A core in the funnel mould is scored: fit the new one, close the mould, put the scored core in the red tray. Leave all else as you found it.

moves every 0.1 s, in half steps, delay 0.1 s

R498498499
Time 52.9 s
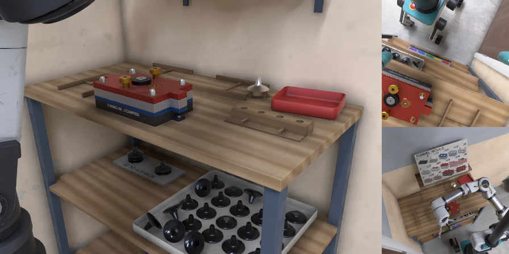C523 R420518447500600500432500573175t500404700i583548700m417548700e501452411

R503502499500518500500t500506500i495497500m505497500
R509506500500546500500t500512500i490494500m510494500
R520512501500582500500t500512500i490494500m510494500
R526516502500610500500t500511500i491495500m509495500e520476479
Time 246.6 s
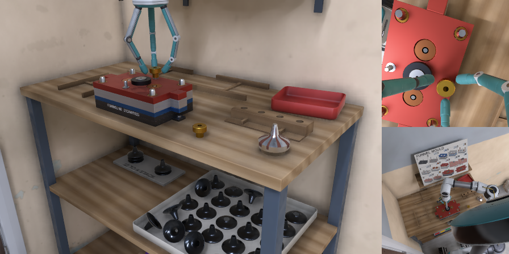C523 R477555471499600500571500571038t500474699i522513699m478513700e513483390

hold
hold
hold
Rt500502500i498499500m502499500
Rt500507500i493496500m507496500
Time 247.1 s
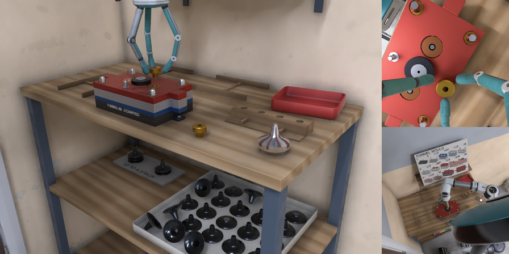C523 R477555471500600500566500575038t500475699i522512699m478512700e513483390

Rt500503501i499500500m501499500
Rt500505499i492496498m508496498
Rt500513496i483490494m517490494
Rt500520493i474485490m526485490
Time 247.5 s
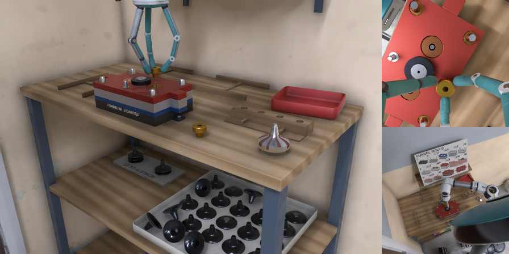C523 R477555471500600500566500575024t500482698i515509699m484509699e513483390

Rt500515495i479488492m522488491
hold
R498498499500506500500t500515495m522488491
R497498501500546500500i479487491m522487491
R497498501500590500500i478487491m523487491
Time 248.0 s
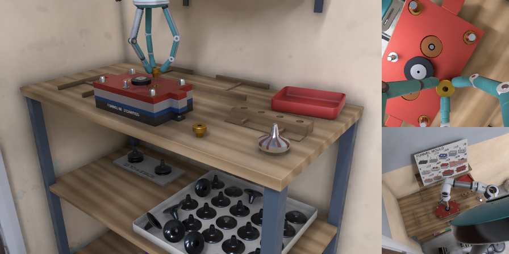C523 R477555471500600500571500570022t500483698i515508698m485509699e513483390

R497498501498624499500t500516495i477488491
R497498501498634499500t500513496i480492493m518487493e499492502
R497498501500638500500t500511497i482493494m515488494
R497498501500638500500t500513496i479492492m518487492
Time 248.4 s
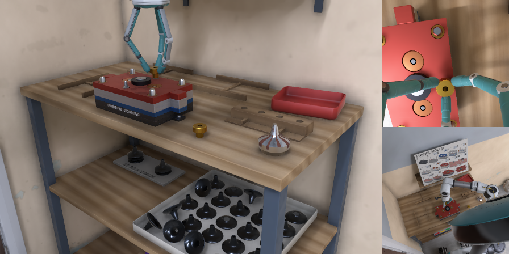C523 R477555471500600500600500501022t500482698i515508698m485509699e513482390

R498498499500640500500t500512496i481492493m518488492e500490496
R498498499500640500500t500513496i480491493m519487492
R498498499500640500500t500514496i478491492m520486492
R498498499500638500500t500516495i476489491m523485490
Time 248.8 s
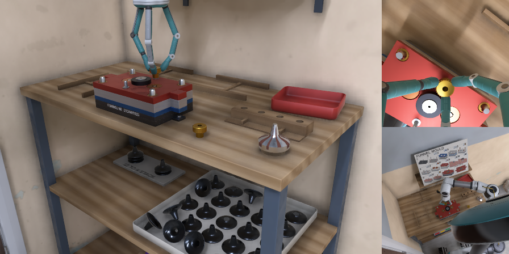C523 R477555471500600500568500427022t500482698i515508698m485509699e513480390

R498498499500638500500t500517494i475489490m524484489e499486497
R498498499500640500500
R498498499500640500500
R498498499500640500500
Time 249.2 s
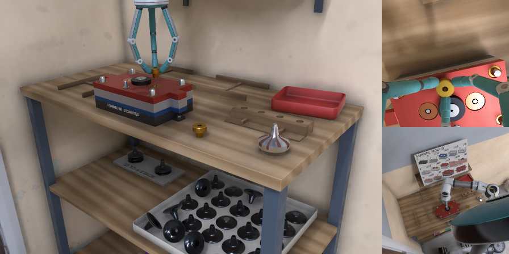C523 R477555471500600501491500400022t500482698i515508698m485509699e513477389

R498498499499638502500
R498498499500638500500
R498498499500640500500e497486501
R498498499498640499500
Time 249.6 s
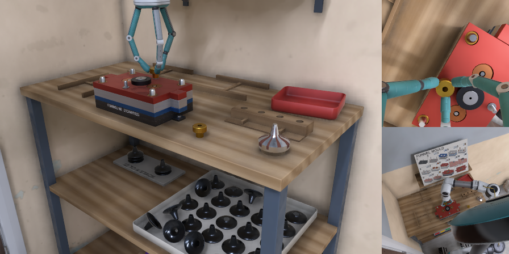C523 R477555471500600501421500439022t500483698i514508698m485509699e512475389

R498498499497640501500
R498498499499638502500e496482500
R496498498500638500500
R496498498500638500500
